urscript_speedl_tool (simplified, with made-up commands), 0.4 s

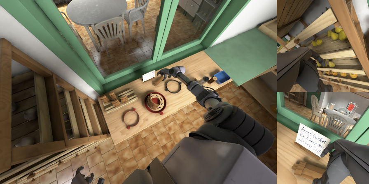R 232 842 503, -20 97 -17, -56 3 83, 41, tips 15 8 124, 24 84 125, 5 44 74, -11 40 66, -27 38 59. L -308 693 -236, -16 98 7, 90 17 -39, 34, tips 15 -12 124, 23 -80 125, 5 -43 74, -11 -40 66, -27 -38 60. Base. Head -41 68. Camera 917, 0 93 37, 100 0 0

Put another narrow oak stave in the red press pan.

right: speedl(in_tool([-0.015, 0.001, 0.078, -0.01, 0.00, 0.01]), a=5)
right: rq_move(149)
right: set_thumb([0.000, 0.002, 0.000])
right: set_index([-0.001, -0.004, 0.000])
right: set_middle([0.000, 0.000, 0.000])
right: set_ring([0.000, 0.000, 0.000])
right: set_little([0.000, 0.000, 0.000])
left: speedl(in_tool([0.000, 0.000, 0.000, 0.00, 0.00, 0.00]), a=5)
left: rq_move(164)
left: set_thumb([0.000, 0.000, 0.000])
left: set_index([0.000, 0.000, 0.000])
left: set_middle([0.000, 0.000, 0.000])
left: set_ring([0.000, 0.000, 0.000])
left: set_little([0.000, 0.000, 0.000])
set_base([0.000, 0.000, 0.000])
set_head([0.00, 0.00])
